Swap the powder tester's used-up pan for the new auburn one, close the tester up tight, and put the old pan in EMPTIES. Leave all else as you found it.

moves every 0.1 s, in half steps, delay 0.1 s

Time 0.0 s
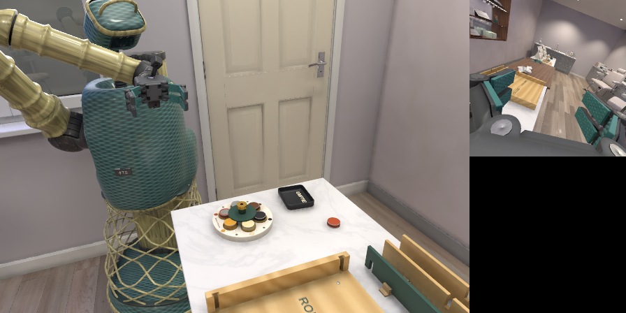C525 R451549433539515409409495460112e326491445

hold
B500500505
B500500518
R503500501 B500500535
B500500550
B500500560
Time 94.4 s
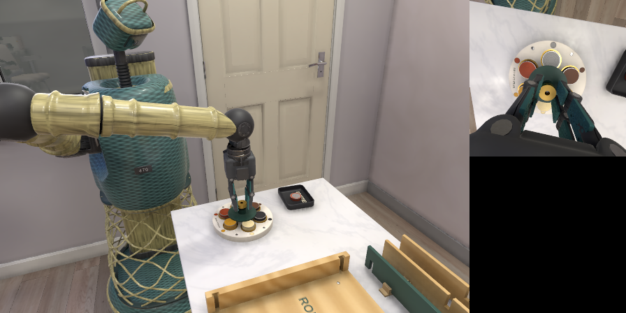C525 R497625438500600500600500504027e388537397

R499504498500608500500
R499504498500608500500e508444541
R500504500499610498500
R498504501498612501500
R498504501498616501500
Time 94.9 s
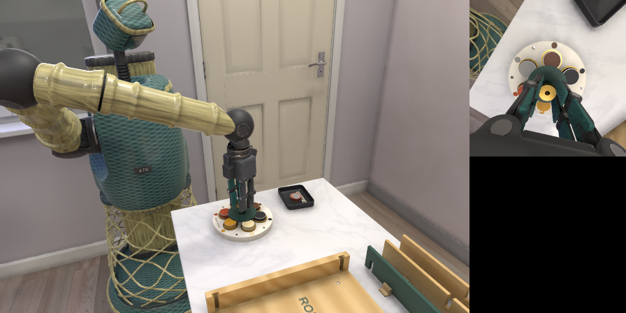C525 R497625438501600500556500417027e389523406

R498504501498618501500e519436561
R498504501498618501500
R499504503498620501500e523436575
R499504503500620500500
R499504503498618501500e531442587
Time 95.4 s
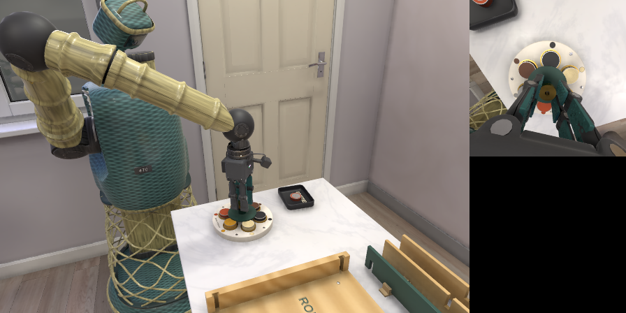C525 R497625437500600500451500413027e394507422

R501504502498618501500
R502504504498620501500e537450595
R502504504498614501500
R502504504498602501500e536468587
R503504503500590500500e523482555
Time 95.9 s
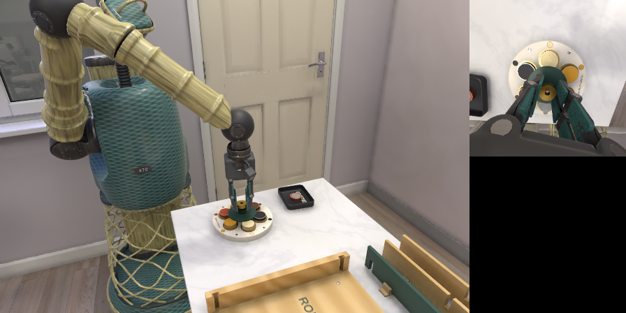C525 R497625437500600500400500504027e402493444

R503504503500556500500e511496519
R503504503500522500510
hold
R503502501
hold
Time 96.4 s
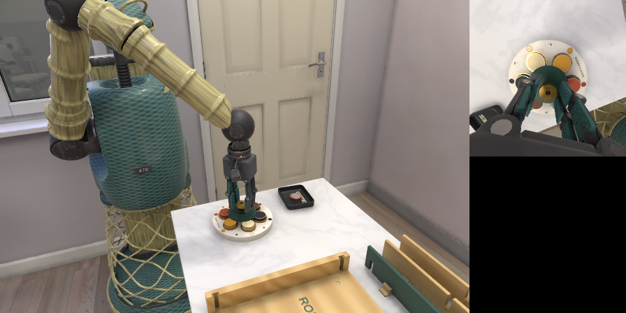C525 R497625438500600500411500546037e405491451

hold
hold
R500500500500450500500
R498500501500400500500
R499500498500384500500
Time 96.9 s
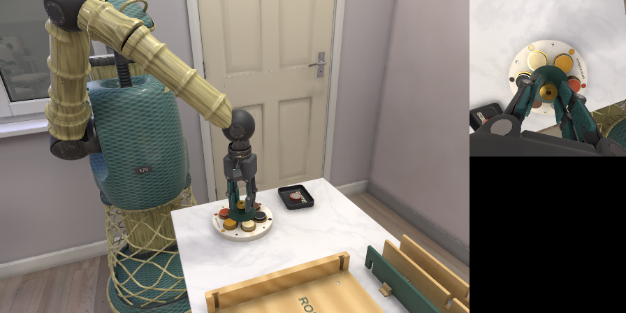C525 R497625438500600500405500532037e403492447

R500500500500384500500e472546414
R501500502500382500500
R500500500500382500500
R499500498500382500500e477558425
R500500500501384502500
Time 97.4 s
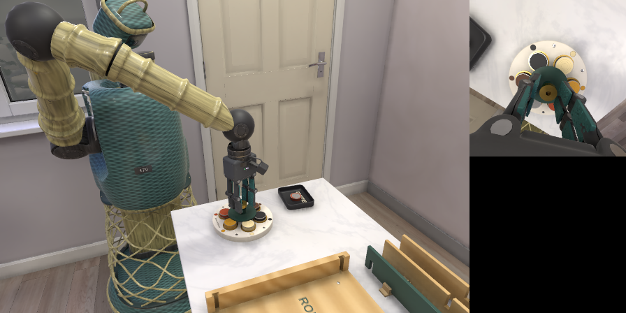C525 R497625438500600500429500429037e394506423

R501500502501386502500
R500502500502388499500e485560443
R500502500502388499500
R501500502500388500500
R500500500500390500500
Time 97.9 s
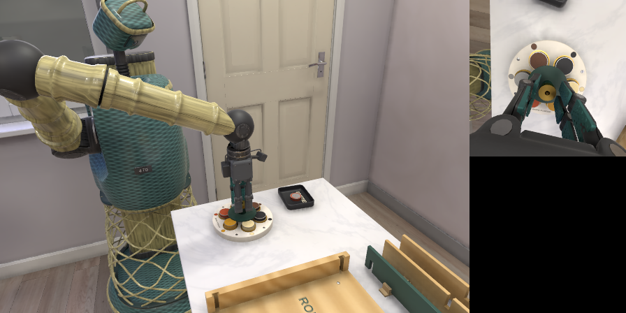C525 R497625438500600500530500405037e389522406

R498500501500390500500
R498500501500392500500e497548470
R501502502501394502500
R501502502501394502500
R500502500500394500500
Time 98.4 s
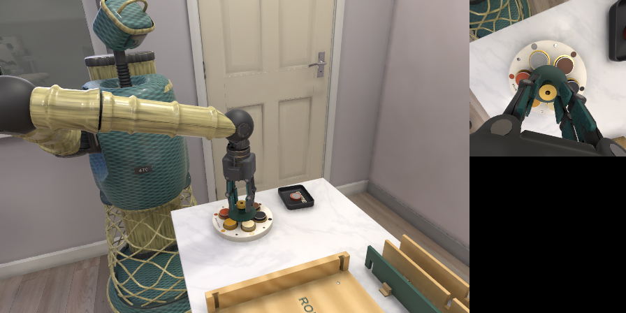C525 R497625438500600500597500477037e388537396

R500500500500392500500
R501500502500392500500
R500500500500394500500
R500500500500396500500
R500500500500396500500
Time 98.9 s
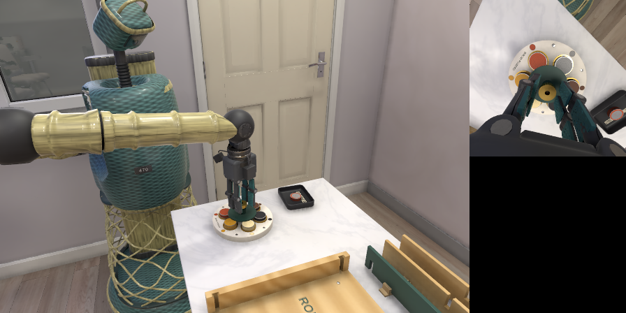C525 R497625438500600501571500570037e387550391

R500502500498398501500
R500500500498398501500
R499500503500418500481
R500500500500458500500
R500500500
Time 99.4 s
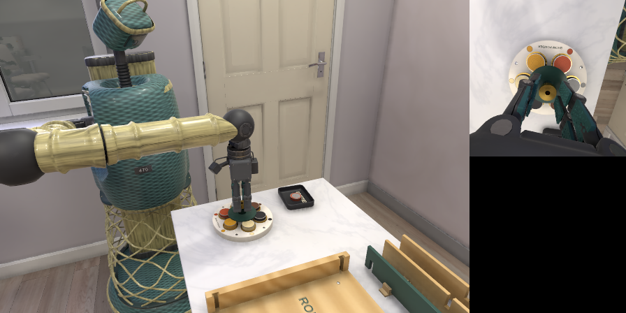C525 R497625438500600500488500599036e388559388

R500500500500500500500
R500500500500520500500
R500500500500560500500
R500500500500590500500
R500500500500600500500
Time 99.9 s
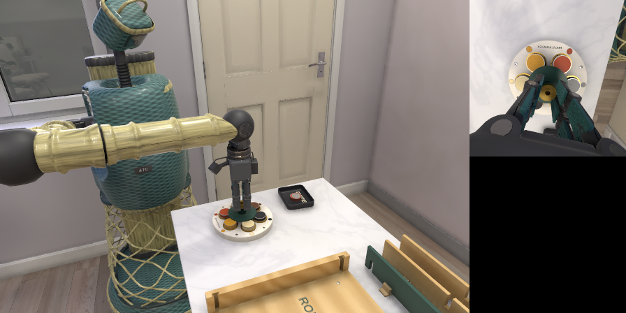C525 R497625438500600500503500600025e388557388

R500500500500602500500
R500500500500604500500
R500500500500606500500
R500500500500608500500
R500498500500608500500
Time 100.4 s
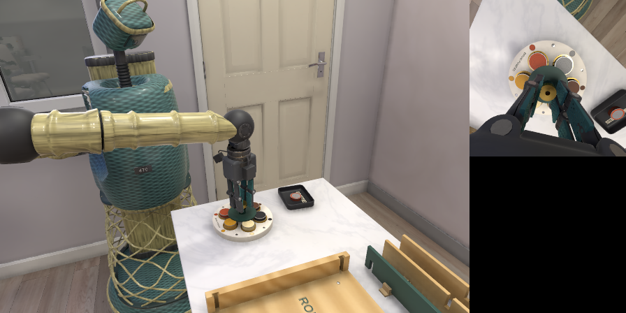C525 R497625438500600501585500553025e387547392

R500498500498606501500
R500498500498608501500
R500498500500608500500
R500498500500606500500e505442535
R500498500498608501500
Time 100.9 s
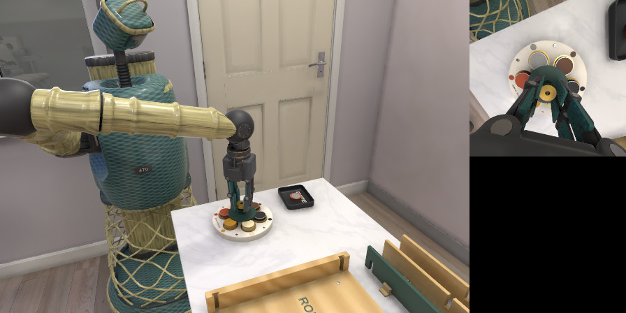C525 R497625438500600501590500456025e388535397

R500498500498610501500
R500498500498612501500
R500498500498612501500
R500498500498612501500
R500498500498614501500e518436562
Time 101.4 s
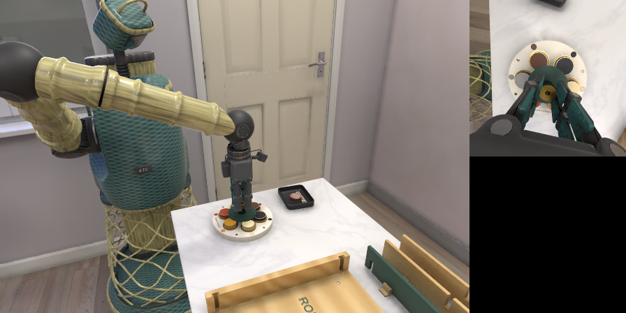C525 R497625438500600501507500400025e390520408

R500498500498616501500
R499498503498616501500
R499498503498616501500e526438581
R499500503498618501500
R499500503498618501500e531446591
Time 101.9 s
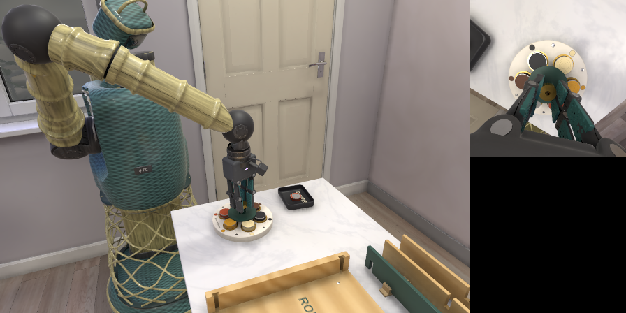C525 R497625437500600500415500448025e395503426

R501500502499618503500
R501500502499614503500e537458595
R501498502498578501500
R500498500498530501512
hold
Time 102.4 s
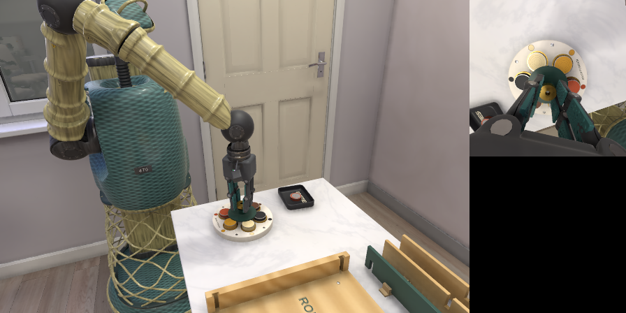C525 R497625437500600500410500544025e403492448

R500498500
hold
hold
hold
hold
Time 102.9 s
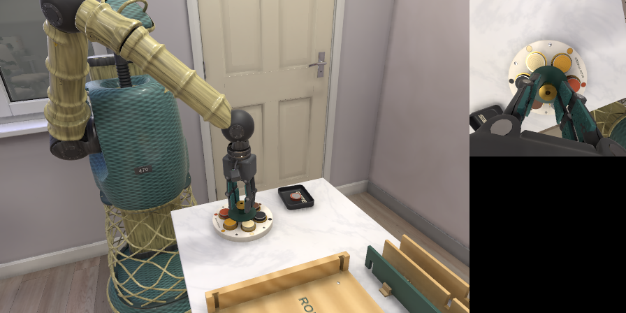C525 R497625437500600500411500545037e403492449

R500500500500452500500
R500500500500402500500
R499500498501384502500e468542411
R500500500500382500500
R501500502500382500500e471552419
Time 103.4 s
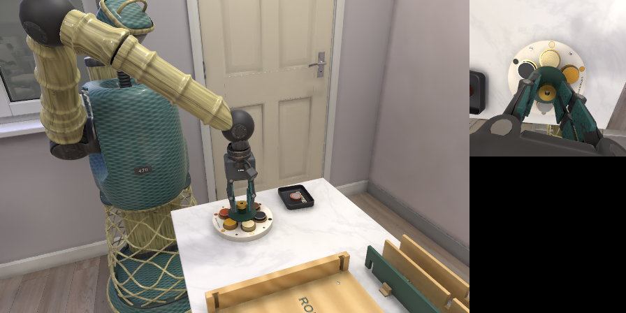C525 R497625437500600500403500477037e398498435

R499502498500384500500
R500500500500384500500
R501500502500382500500e482560431
R500500500500384500500
R500500500500388500500
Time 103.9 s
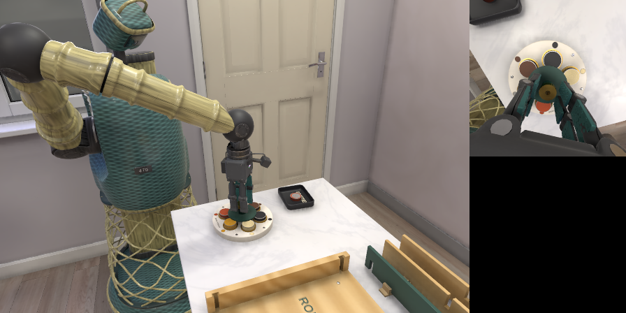C525 R497625438500600499477500403037e391513414

R500500500501388502500
R500500500501388502500e492556458
R500500500500390500500
R501500502500392500500
R501502502500394500500
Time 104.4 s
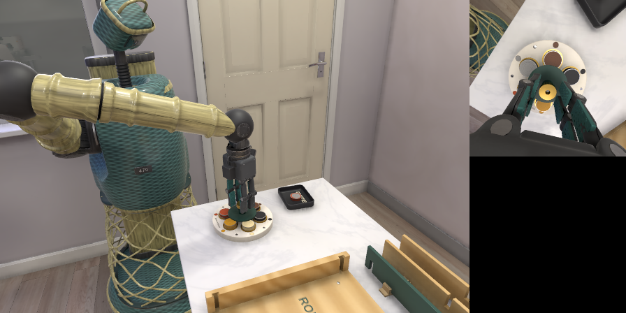C525 R497625438501600500574500432037e388529401

R500502500500394500500
R500500500500392500500
R500500500500392500500
R501502502498394501500
R501500502498396501500
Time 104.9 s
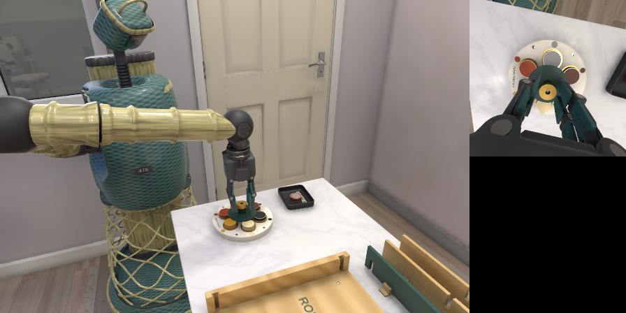C525 R497625438501600501596499527037e387544393

R501500502501398502500
R500500500501398502500
R500500500500398500500
R498500501500398500500
R500500500500398500500
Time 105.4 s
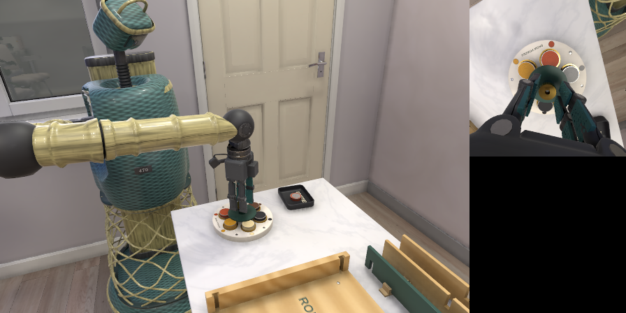C525 R497625438500600501532499595037e387555389

R500500500500414500481
R500500500498452501500
hold
R501500502500500500500
R500500500500518500500
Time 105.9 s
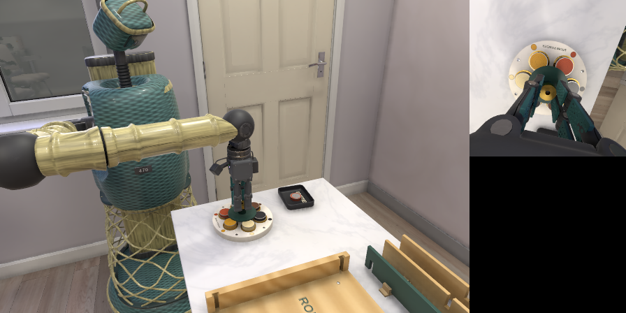C525 R497625438499600500482500598025e388560387

R500500500500556500500
R500500500500588500504
R500500500500600500500
R500500500500604500500
R500500500499602498500
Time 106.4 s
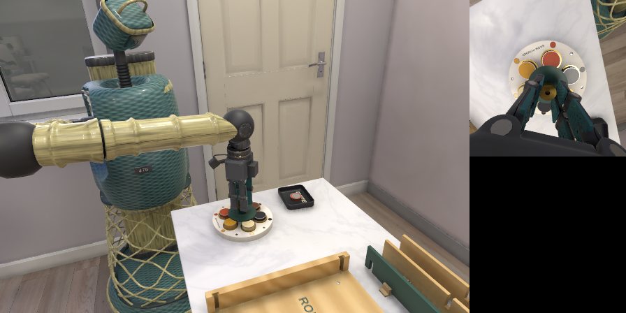C525 R497625438500600501547500588025e387555389

R500500500500602500500
R500500500500604500500
R500500500500606500500
R500500500500606500500
R500500500500606500500
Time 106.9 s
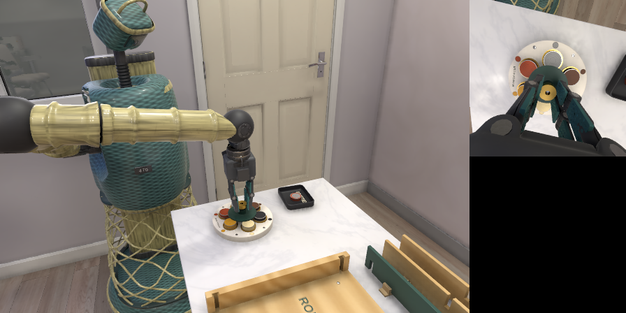C525 R497625438500600501600500509025e387544393

R500500500498608501500
R500500500498608501500e506442532
R500500500500608500500
R500500500500608500500
R500500500498610501500
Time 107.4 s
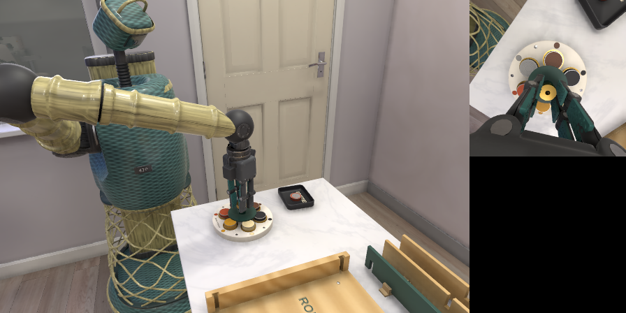C525 R497625438501600501560500420025e388530400

R500500500498612501500e512438550
R500500500498612501500
R500500500498614501500
R500500500500616500500e518436564
R498500501498618501500
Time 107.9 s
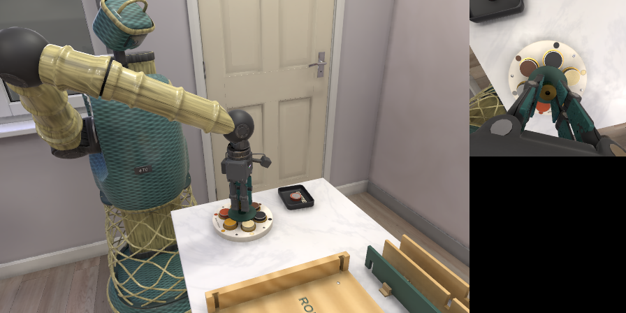C525 R497625438500600500459500409025e391515413

R498500501498618501500
R499500503498618501500
R499500503498618501500e532444589
R499500503499618503500
R501500502499616503500e535454596
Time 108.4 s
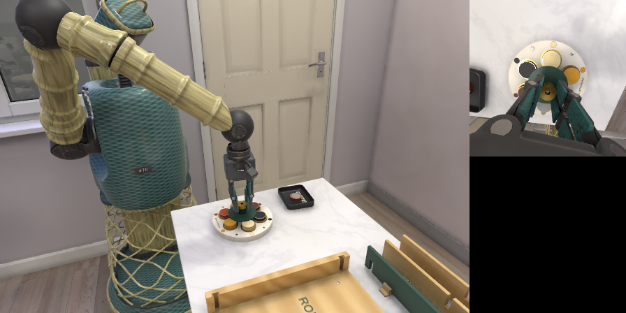C525 R497625437500600500400500497025e397499433

R501500502498586501500
R501500502498538501512
hold
hold
R500498500
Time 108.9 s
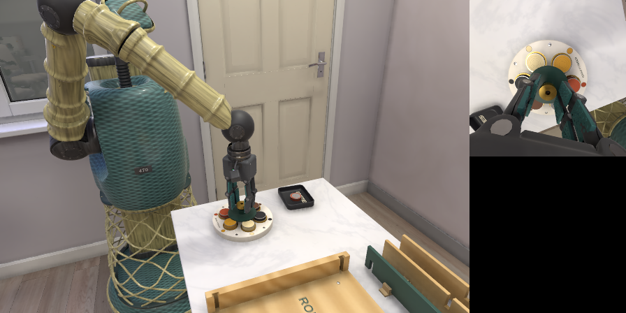C525 R497625437500600500411500546037e403493447

hold
hold
hold
R498500501500492500500
R498500501500452500500
R500500500500408500500
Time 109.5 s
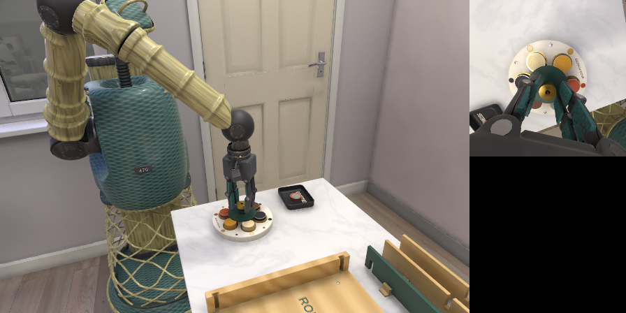C525 R497625438500600500408500539037e402493446

R501500497500386500500e472544414
R500500500500382500500
R501500502500382500500e474554419
R500502500500382500500
R500500500501382502500
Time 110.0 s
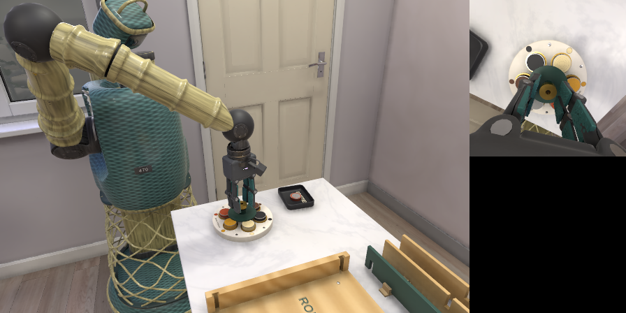C525 R497625438500600500422500437037e395505425

R500500500501384502500e483562433
R500500500500386500500
R501502502500386500500
R500502500500388500500e489558452
R500502500503388501500
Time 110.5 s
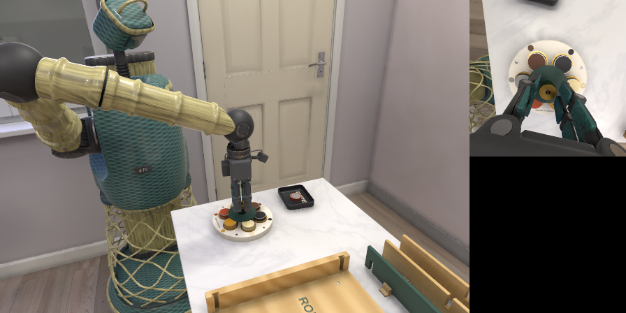C525 R497625438500600500520500402037e390522407

R501500502501390502500
R500500500500392500500
R501500502500394500500
R500500500500394500500
R500502500500392500500
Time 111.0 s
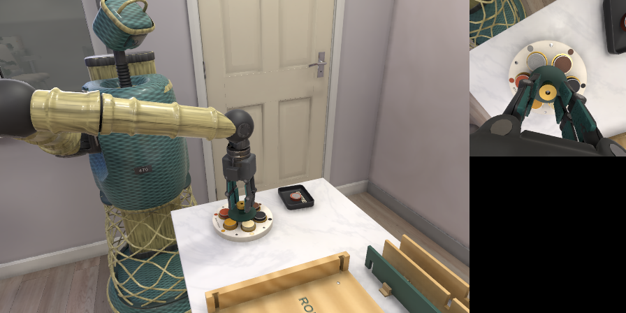C525 R497625438500600500594500467037e388537397

R500502500501392502500
R501500502501394502500
R501500502500396500500
R500500500500398500500
R500500500500398500500
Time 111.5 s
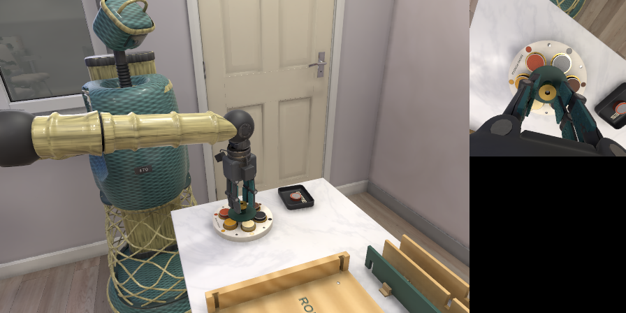C525 R497625438500600501579500562037e387550391

R500502500500398500500
R500500500500398500500
R500500500500398500500
R501500502500414500481
R501502502498452501500
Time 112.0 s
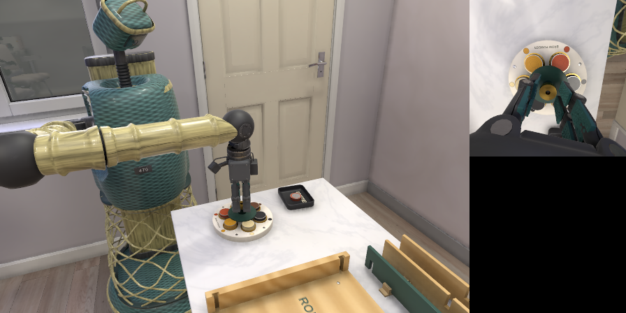C525 R497625438500600501495499600037e388559387

hold
hold
R500500500500518500500
R500500500500556500500
R500500500500588500500
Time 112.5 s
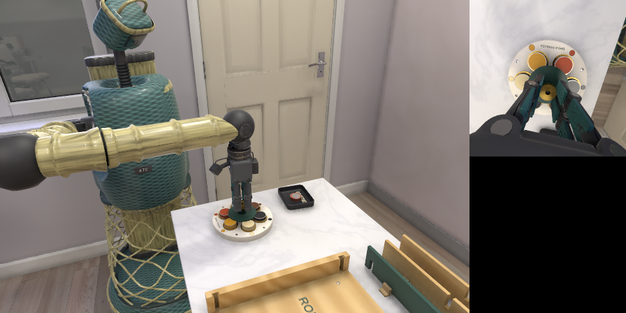C525 R497625438499600500493500600025e388560387

R500500500500600500500
R500500500500602500500
R500498500500604500500
R500498500499604498500
R500498500499602498500
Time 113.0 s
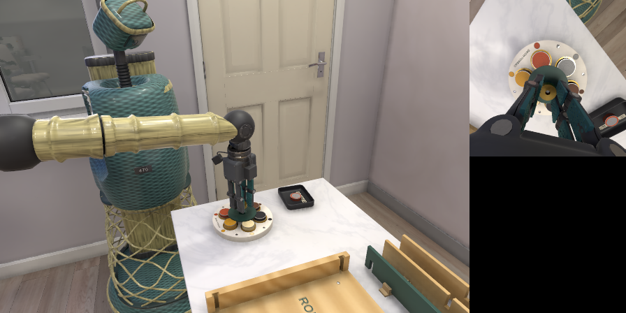C525 R497625438500600501577500563025e388552390

R500498500500604500500
R500498500500608500500
R500498500498608501500
R500498500498606501500
R500498500500606500500
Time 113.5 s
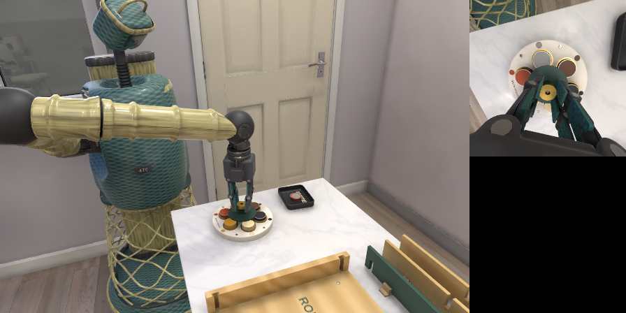C525 R497625438500600500595500469025e388540395

R500498500500608500500e504444533
R500498500498608501500
R501498502498608501500
R500498500498608501500
R500498500498610501500
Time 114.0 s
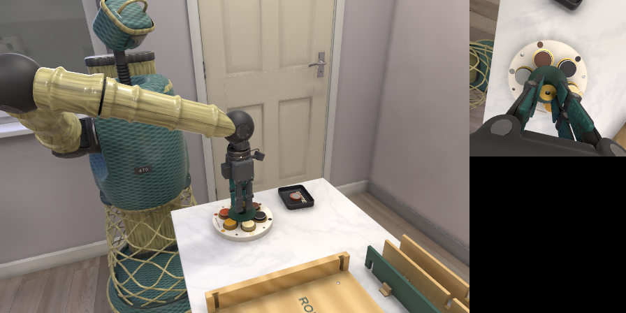C525 R497625438500600500524500403025e389526403

R500498500498612501500e514436555
R500498500498616501500
R501498502498616501500
R500498500498618501500e523438573
R500498500498618501500
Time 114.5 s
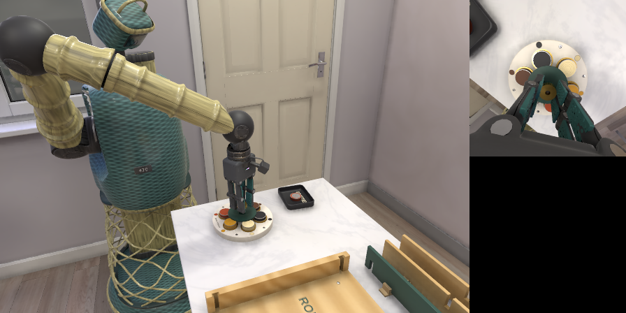C525 R497625438500600501425500433025e393510418

R500498500498618501500e528442586
R500498500498618501500
R501500502499618503500
R500498500499590503500
R500498500498542501500
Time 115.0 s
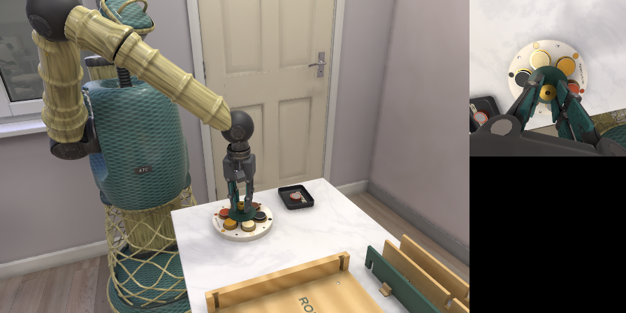C525 R497625437500600501407500536025e400496439

R500498500498510501512
hold
hold
hold
hold
hold
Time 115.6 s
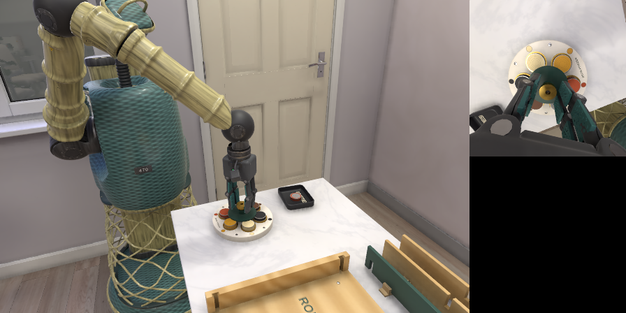C525 R497625437500600500411500545037e402494444

R500500500500452500500e490514469
R500500500501402502500
R499502498501382502500
R500502500500382500500e471552417
R501500502500382500500
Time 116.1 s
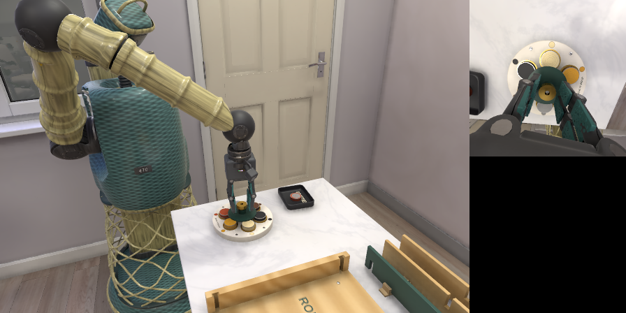C525 R497625437499600500403499477037e398500431

R501500502500382500500
R499500498502382499500e479558430
R500500500500384500500
R501500502500386500500
R500502500501388502500
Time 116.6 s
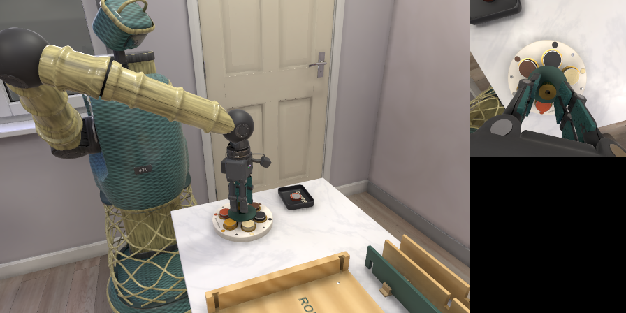C525 R497625438500600499477499403037e391515412

R499502498501390502500
R501500502500392500500
R501500502500392500500e494548468
R500502500500392500500
R500500500500394500500
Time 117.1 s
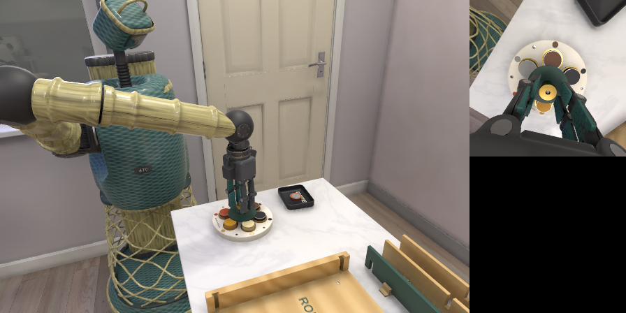C525 R497625438500600500572499431037e388531400

R500500500501394502500
R500500500499394503500
R501502502500394500500
R501502502500392500500
R500502500500394500500
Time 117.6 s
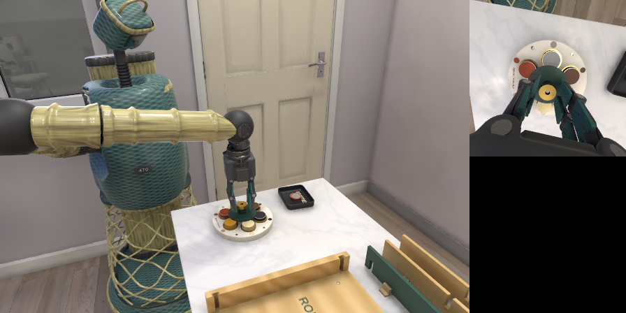C525 R497626438500600500597500524037e387545393

R501500502500398500500
R500500500500398500500
R500500500498398501500
R500500500498398501500
R500500500501398502500
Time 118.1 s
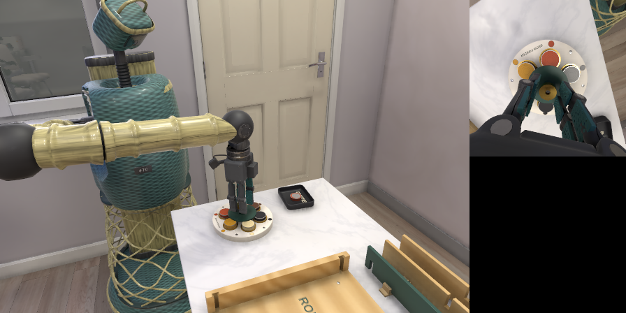C525 R497625438500600500534500594037e387556388

R500500500501410502481
R500500500500448500500
hold
hold
R501500502500508500500
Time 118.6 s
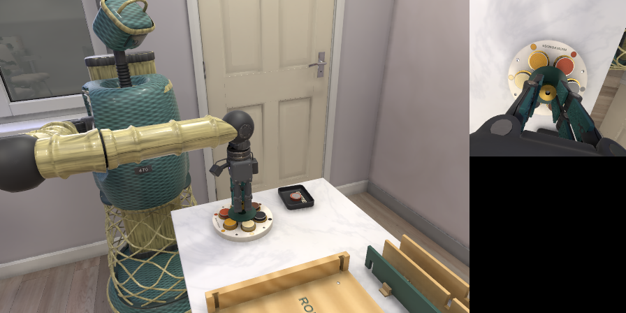C525 R497626438500600501482499598027e388561387

R501500502500528500500
R501500502500552500500
R500500500500578500500
R500500500500596500500
R500500500498602501500
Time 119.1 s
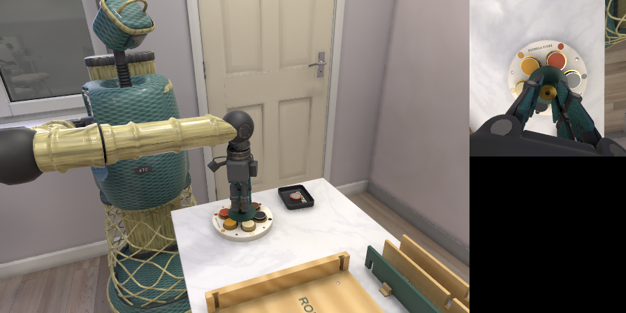C525 R497626438500600501529499596027e387558388

R500500500498602501500
R500500500499602498500
R500498500500602500500
R500498500500604500500
R500498500500606500500
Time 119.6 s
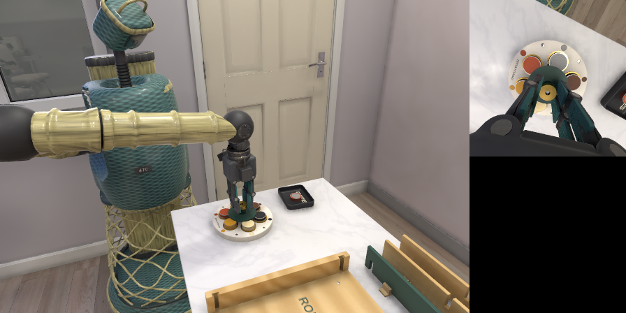C525 R497626438500600500595500530027e387547391

R500498500498608501500
R500498500498606501500
R500498500500606500500
R500498500500608500500
R500498500498608501500
